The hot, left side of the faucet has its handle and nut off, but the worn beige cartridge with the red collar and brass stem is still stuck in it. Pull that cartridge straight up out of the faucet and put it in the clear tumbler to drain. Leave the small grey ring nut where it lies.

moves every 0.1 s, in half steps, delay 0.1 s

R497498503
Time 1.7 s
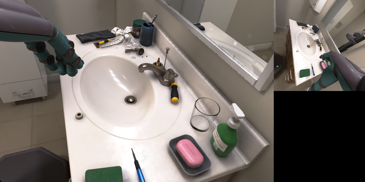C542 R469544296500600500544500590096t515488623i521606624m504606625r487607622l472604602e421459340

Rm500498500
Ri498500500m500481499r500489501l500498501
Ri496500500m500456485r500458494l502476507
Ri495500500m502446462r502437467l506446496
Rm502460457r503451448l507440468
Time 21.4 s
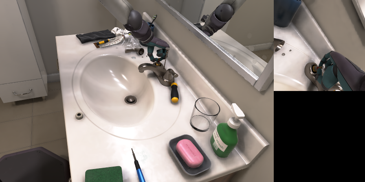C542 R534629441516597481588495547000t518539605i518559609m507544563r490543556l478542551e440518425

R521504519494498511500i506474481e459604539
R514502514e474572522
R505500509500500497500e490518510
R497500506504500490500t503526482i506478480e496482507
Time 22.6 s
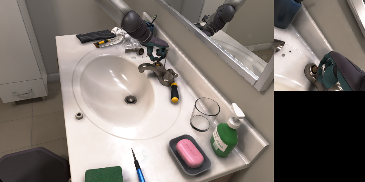C542 R534628441521596483588490547000t517541605i518559611m507544563r490543556l478542551e434522433

R494514503496500510500e590460374
R504502504t503516488e584470368
R506500506t504518486i507472478e559490402
Re531500443
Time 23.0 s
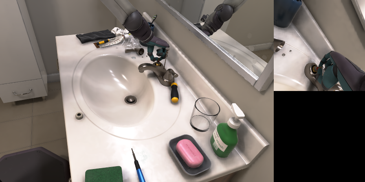C542 R534629441517597480588494547000t517540604i518558609m507544563r490543556l478542551e445515417

Ri506474480
hold
hold
R497500503t503522485
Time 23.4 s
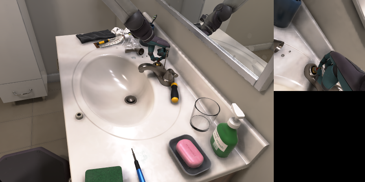C542 R535628441516597480588495547000t518538604i518556610m507544563r490543556l478542551e449515410

hold
hold
Rt502513493i503485490
Rt500501499i500498499
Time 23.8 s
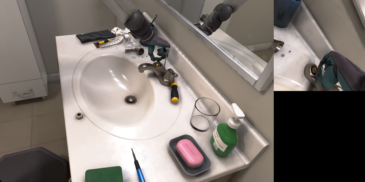C542 R535628441516597480588495547000t518538605i518556610m507544563r490543556l478542551e449515410

R497500503t500498500i500502500
Rt500496500i499505500
Rt500492500i499512499m500499502r500499502l500499501
Rt500490502m500499506l501498503
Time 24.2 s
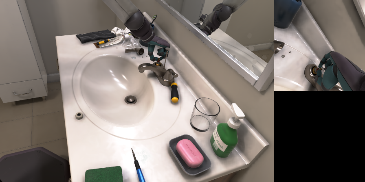C542 R535629442516597480588495547002t517534605i518559610m507544563r490543556l478542551e449515410

Rt500494501i500505498r500498506l501498506
Rt500499501i500500499m499500506r500499504l500500504
R499502499m499500505l500500502
R497512500m500500504r500500502l500500502
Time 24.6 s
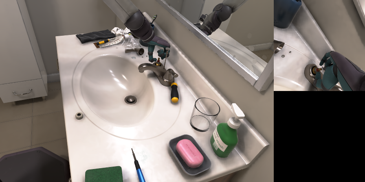C542 R535629442516597480588495547012t517527606i518566608m506543570r490541562l478540556e449514410

R497518500m500500503
Rr500500502
Rr500500502l501500501
Rr500500502l501500501
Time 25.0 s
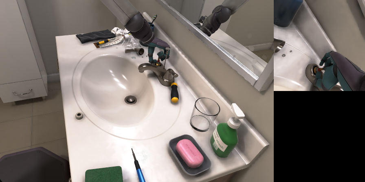C542 R535631442516597480588495547011t517528606i518566608m506543573r490541564l478540558e450516410

Rm500501502
Rr500500501l500499501
hold
Rt500505500i500495500
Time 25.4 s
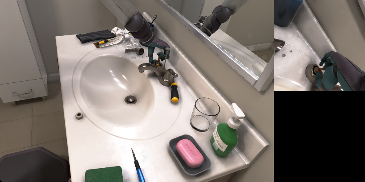C542 R535631442516597480588495547011t517528606i518566608m506543573r490541565l478539559e450517410

hold
Ri501495500
Ri501495500m500500501
Rt500501500i501495500
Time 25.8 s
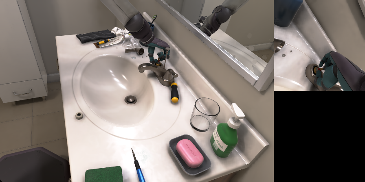C542 R535631442516597480588495547004t517533606i518561608m506543573r490541566l478539560e450517410

Rt500497500i500495500
Ri500495500
Ri500495500
Rt501505498i501496497m500500501l501500499
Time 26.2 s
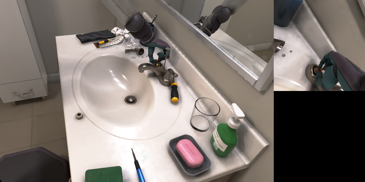C542 R535631442516597480588495547004t517531606i518556609m506543573r490541566l478539560e450517410

Ri501497497m500500499r500500499
Ri501496498r500500498l501501498
Rt500504499i501495498m500500499
Rt500504498i501494497m500500499r500500498
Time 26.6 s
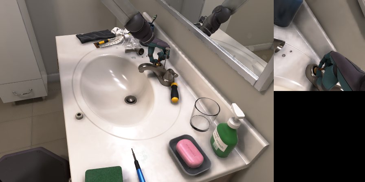C542 R535631442516597480588495547001t518534606i519555608m506543572r490541564l479539558e450517410

Rt500504498m500500498l500500499
Rt500505498i501493496l500500499
hold
Rt500506497i501491495m500500499r500500499l500500499
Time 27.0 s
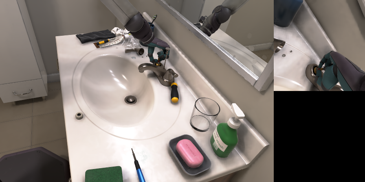C542 R535631442516597480588495547000t518534606i519556608m506543570r490541563l479540557e450517410

hold
Rt501508496i502490494r500501499
hold
hold
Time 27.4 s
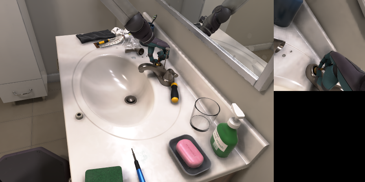C542 R535631442516597480588495547000t517534606i519556608m506544569r490541562l479540556e450517410

R496500498t501509495i502489493m500500499r500500499l500500499
R497496497
R496494498t501511494i501487492m500500499
R500492500t501512494i497487492m500500499r500500499
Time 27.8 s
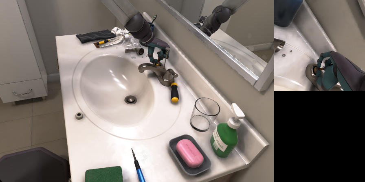C542 R535631442516597480588495547000t518535606i525554608m506544569r490541561l478540555e450516410

R510494504496500504500t502513493m500500498r500501498l501501499
R521496505493500510500i501485490
Rt505515491i502485489l500501499
R514496500498500504500
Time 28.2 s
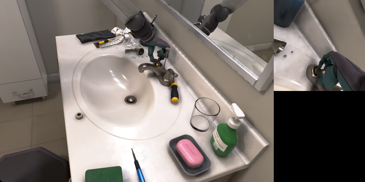C542 R535631443513597478588499547001t515533607i520554609m506544567r490542559l479541554e452518406

R507494496503500497500t505518489i503486489
R500496494506500492500i503485489
R496496493506500489500t505519488i503484488m500501499
R492494488506500489500
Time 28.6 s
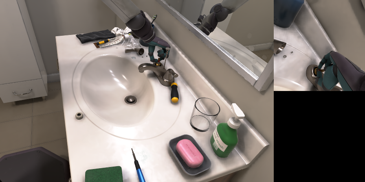C542 R535630443514597479588498548001t514533608i519554609m506544566r490542559l478541554e452518404

R485498481t505520487i504483486r499500499l500500499e445488596
R467520465501504501500
R464522459500506503500t505520487i504481485e405552635
R475496471503504494500
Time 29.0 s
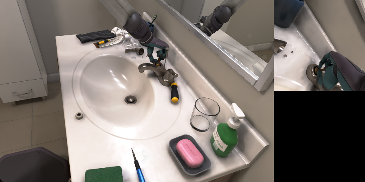C542 R534631442517597482588493547000t515536606i519558609m506545566r490542558l478541553e446516417

R486488483502500493500i505475484m500500499e393584629
R504488490499498496500t502506497i506471482r500501499e446554562
R516488496497498500500t501500502i506470480l501500499e497524506
R520492498496500507500i506472479m500500499e520514481
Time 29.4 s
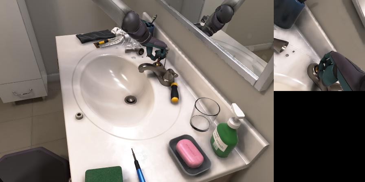C542 R533630442518597482588492548000t520553596i518559611m506545565r490542558l478541553e432524434

R520494495493502510500t500500501e522516477
R516496496t501506498i506475479r500500499e517524483
Rt500505500i505479482
R507494493t500503502i505482485
